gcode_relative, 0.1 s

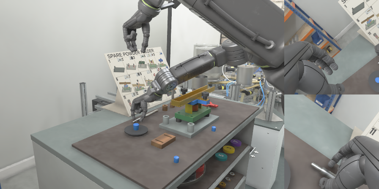R 646 23 23, 2 21 -98, 100 6 4, 13, tips 12 22 104, 12 58 105, 5 37 63, -8 34 55, -18 32 50. L 534 139 320, 0 0 -100, -100 0 0, 25, tips 13 -21 105, 20 -58 105, 5 -58 105, -8 -34 56, -18 -33 50. Base. Camera 29 688 397, 64 -71 -29, -75 -67 0

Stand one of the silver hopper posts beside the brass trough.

T1 G91 G1 X-0.6 Y-0.1 Z-1.0 A0.0 B0.0 C0.0 S7.9
T1 M100 (thumb) 0.0 2.0 0.0
T1 M100 (index) 0.0 -2.0 0.0
T2 G91 G1 X0.0 Y0.0 Z0.0 A0.0 B0.0 C0.0 S25.1
